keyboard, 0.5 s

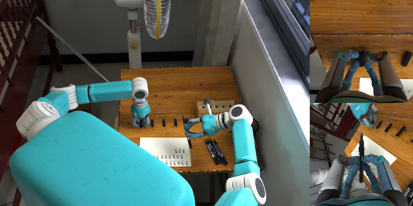R 129 981 773, -83 54 14, 53 84 -14, 11, tips 0 -12 122, 12 0 121, 0 12 121, -12 0 121. L -62 1095 908, 0 100 1, 68 -1 74, 19, tips 0 16 124, 16 0 124, 0 -16 124, -17 0 123. Base. Camera 1773, 0 73 68, 100 0 0

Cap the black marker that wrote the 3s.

R> x11 thumb 0 1 -1 index -1 0 0 L> x19 thumb 0 -24 -17 index -32 0 -26 middle 0 30 -25 ring 30 0 -24
